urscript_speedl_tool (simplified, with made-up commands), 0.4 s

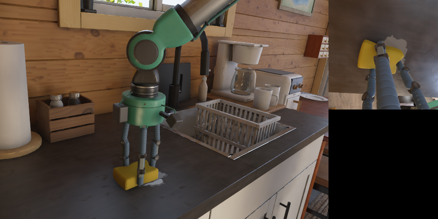R -35 348 585, 0 100 1, -14 -1 99, 61. Camera 524, 2 30 95, 100 -8 0

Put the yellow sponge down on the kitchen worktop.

speedl(in_tool([-0.008, -0.017, -0.001, 0.00, 0.00, 0.00]), a=5)
rq_move(135)
